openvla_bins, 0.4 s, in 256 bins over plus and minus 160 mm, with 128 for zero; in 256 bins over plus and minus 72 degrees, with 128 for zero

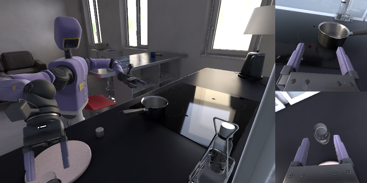R -180 156 283, 34 87 -35, -90 19 -39, 51. L 11 -42 858, 69 35 -63, -72 29 -63, 68. Camera 407, -2 -92 -39

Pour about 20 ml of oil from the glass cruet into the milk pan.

138 142 111 128 128 128 174 128 128 128 128 128 128 255
